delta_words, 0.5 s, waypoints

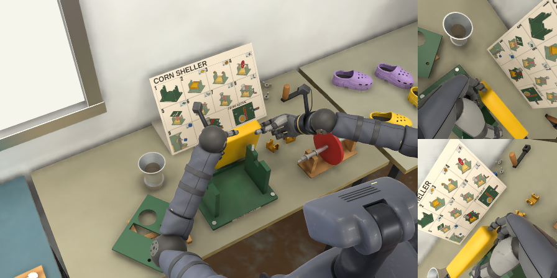R 170 1072 963, -92 39 -4, 21 57 79, 53, tips 15 1 125, 15 94 126, 6 43 74, -10 40 66, -21 39 60. L 54 1065 912, 59 49 64, 68 -73 -6, 51, tips 15 -2 125, 15 -93 126, 6 -44 74, -10 -40 66, -22 -39 60. Base. Camera 2071, 1 76 65, 100 -1 0

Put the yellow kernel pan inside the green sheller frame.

R left 6 up 2 near 3 ccw 1 close 16t500500500i501485501m500500500r500500500l500500500 L right 5 up 2 away 1 cw 1 close 15t500500500i500513500m500500500r500500500l500500499
